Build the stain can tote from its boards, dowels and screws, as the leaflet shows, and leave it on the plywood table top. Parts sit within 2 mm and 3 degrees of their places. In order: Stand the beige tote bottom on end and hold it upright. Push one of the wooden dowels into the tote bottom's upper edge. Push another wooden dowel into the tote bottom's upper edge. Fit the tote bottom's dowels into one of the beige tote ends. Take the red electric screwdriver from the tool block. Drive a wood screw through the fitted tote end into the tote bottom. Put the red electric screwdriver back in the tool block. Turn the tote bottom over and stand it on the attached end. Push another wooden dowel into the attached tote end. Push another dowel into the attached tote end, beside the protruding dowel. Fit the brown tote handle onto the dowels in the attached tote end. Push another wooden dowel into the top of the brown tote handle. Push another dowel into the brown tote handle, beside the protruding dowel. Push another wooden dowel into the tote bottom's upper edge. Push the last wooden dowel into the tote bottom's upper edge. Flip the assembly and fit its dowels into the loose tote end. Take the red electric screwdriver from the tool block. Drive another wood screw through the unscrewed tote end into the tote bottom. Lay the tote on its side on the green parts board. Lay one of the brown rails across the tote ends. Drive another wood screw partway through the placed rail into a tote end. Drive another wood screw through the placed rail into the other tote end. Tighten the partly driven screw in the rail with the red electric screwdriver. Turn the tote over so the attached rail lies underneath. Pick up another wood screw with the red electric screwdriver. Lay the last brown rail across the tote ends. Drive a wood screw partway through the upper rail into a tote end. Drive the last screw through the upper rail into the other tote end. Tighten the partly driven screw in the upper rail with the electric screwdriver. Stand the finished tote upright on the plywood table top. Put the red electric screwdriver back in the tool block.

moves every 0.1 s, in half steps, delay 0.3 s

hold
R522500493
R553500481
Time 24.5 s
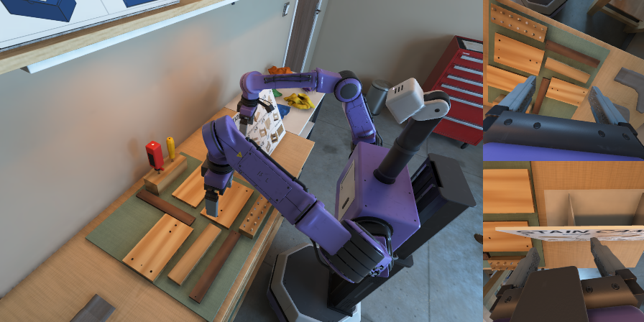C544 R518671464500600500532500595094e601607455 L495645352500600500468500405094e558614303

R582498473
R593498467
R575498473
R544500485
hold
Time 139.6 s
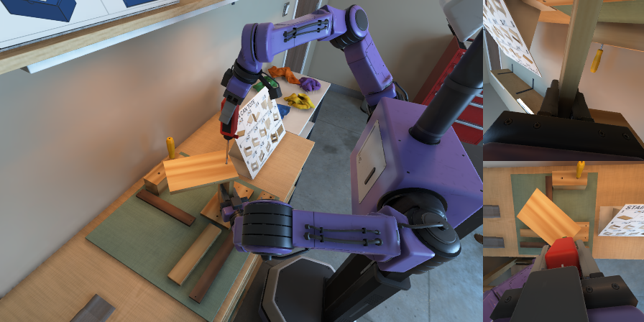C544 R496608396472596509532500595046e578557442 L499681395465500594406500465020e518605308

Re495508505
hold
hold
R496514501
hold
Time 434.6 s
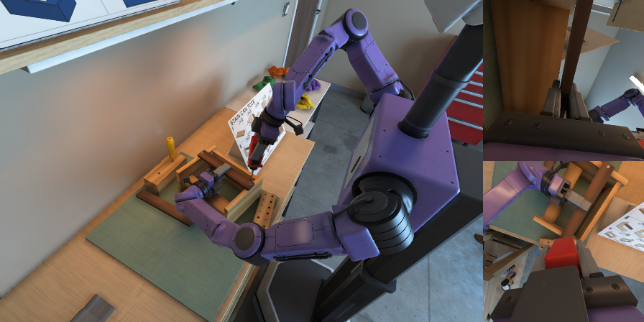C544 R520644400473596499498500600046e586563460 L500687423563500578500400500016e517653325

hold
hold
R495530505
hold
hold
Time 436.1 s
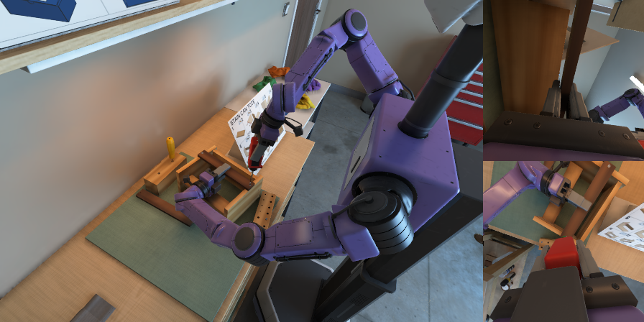C544 R520645400473596499498500600046e585563460 L500687423563500578500400500016e517653325

R492532507
hold
hold
hold
hold
hold
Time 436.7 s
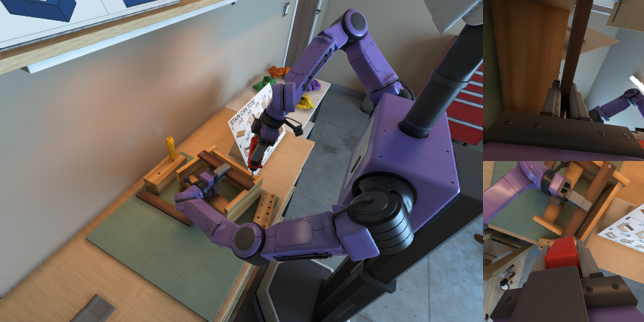C544 R520646400473596499497500600046e585563460 L500687423563500578500400500016e517653325

hold
hold
R493534505
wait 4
R497492503e504494499 L498506502
R508454500e520480500 L500500500
R539442482e532464495
R574450461e539456490 L502494500
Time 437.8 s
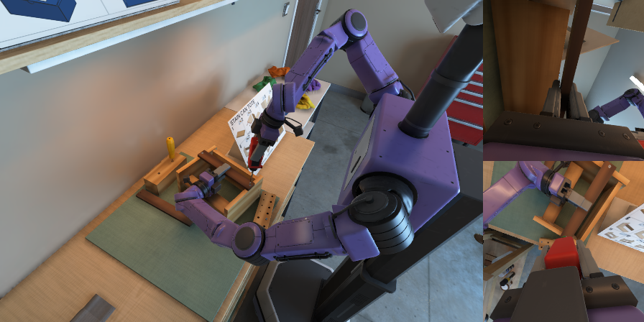C544 R520646400473596499497500600046e585563460 L500687423563500578500400500016e517653325

R604486445e535458481 L502468498498500498500
R611508442e528462475 L502436500495498493500
R602518444e520468474 L496414501492496482500
R588518454 L492414500488492471500
R558512470 L488430499484492462500
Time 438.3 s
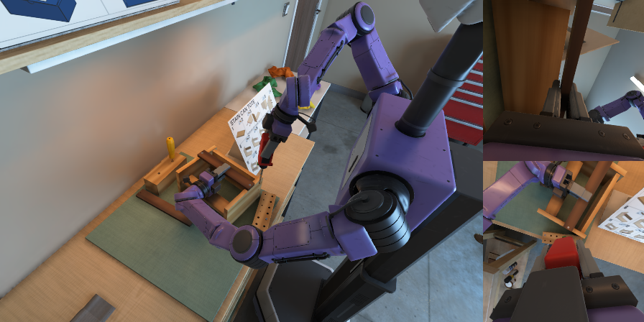C544 R530638395474596500500500600046e591557459 L500686423563500578500400501016e517653322

L485444501482490459500e501500476
L483458502482490461500
L483466504482490461500
R502500498 L483472502480490459500
L484478501480492459500
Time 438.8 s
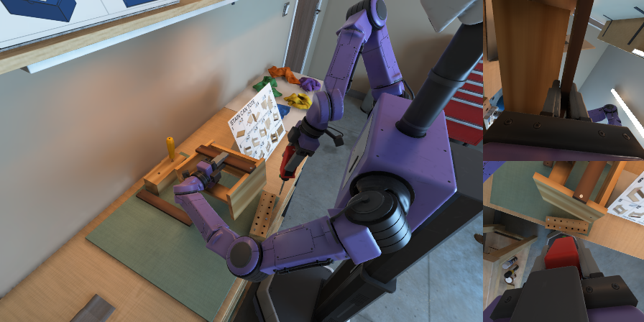C544 R546641387474597500500500600046e595552454 L498671423558496581478403511016e515651313

L484482501480490459500
R504498499 L481486502480490459500
L481490504480490459500
L479494502480490459500
L481498502480490459500
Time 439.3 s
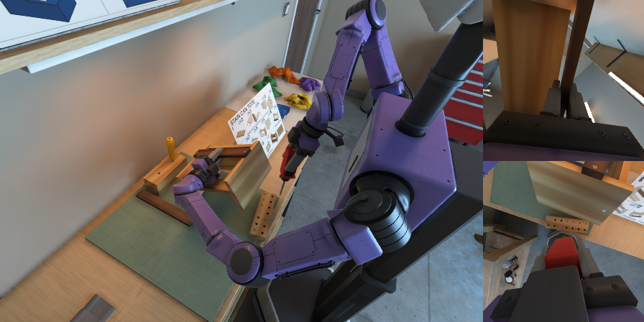C544 R546642387474597500500500600046e595551454 L494665424549492587449417521016e515651310

L481502502480490459500
L483508502480492459500
L482512500480490459500
L482516500480490459500
L482520500480490459500
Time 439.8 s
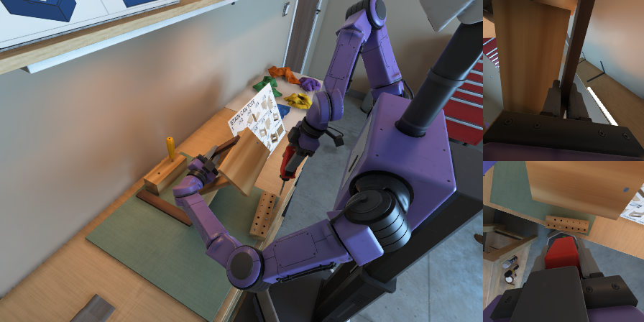C544 R546642387474597500500500600046e595551454 L489665425539492592424440527016e515650307

L482528500481490457500
L484536501479490456500
L485548501478490458500
L489554502480490461500e508514510
L494558501486494470500e515524516
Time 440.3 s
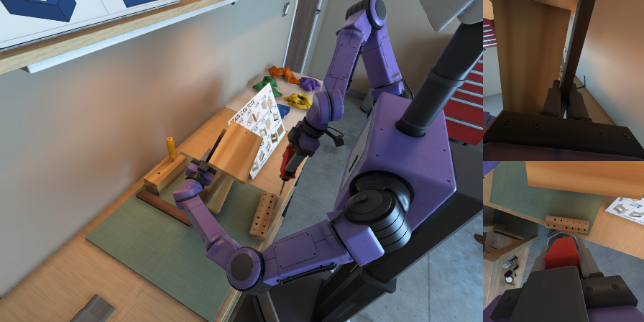C544 R546642387474597500500500600046e595551454 L484669425530495595409470527016e516650306

L498556500490496479500
L500552500
L502546500495498493500
L504532501497498493500
L502516498
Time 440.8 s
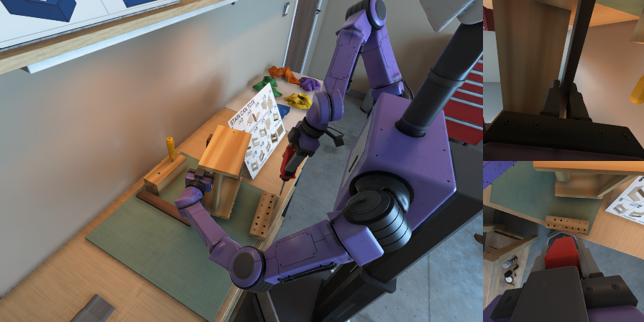C544 R546642387474597500500500600046e595552454 L482681425524500597403496524016e518654309

hold
hold
hold
hold
hold
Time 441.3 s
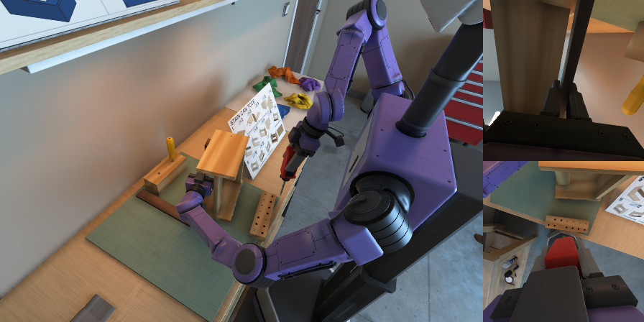C544 R546642387474597500500500600046e595552454 L482687425523500597403500523016e519655312

R502496498
hold
R502496498
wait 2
L505512497500500502520
hold
L502506498
hold
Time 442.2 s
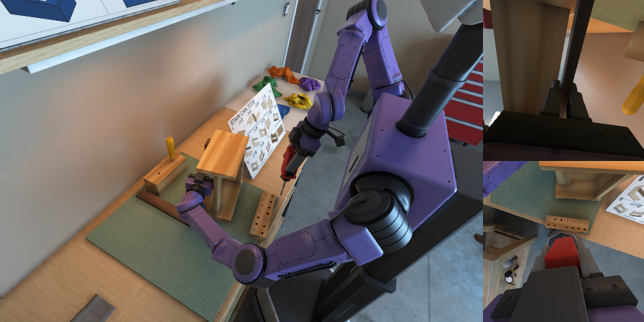C544 R546641386474597500500500600046e595551454 L482687425523500597403500523016e519655312

R500490510 L497500485
R495476534 L490500453
R491458561 L481500418
R486446583e552516573 L475500396
R484438595e559522576 L477498397502504502500
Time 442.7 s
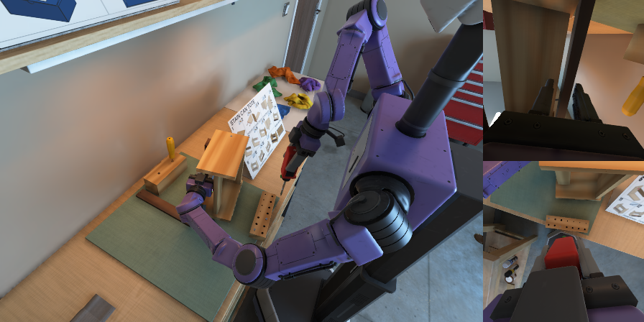C544 R546641387474597500500500600046e595552454 L482688425523501597403499523036e519656311

R480436600e560526572 L481494410500514508500
R480434602e562526563 L486490425501524513500
R480434602e560526554 L490486441500532518500
R480434602e556526545 L495482448499538522500
R482434602e551524540 L500480453499540524500
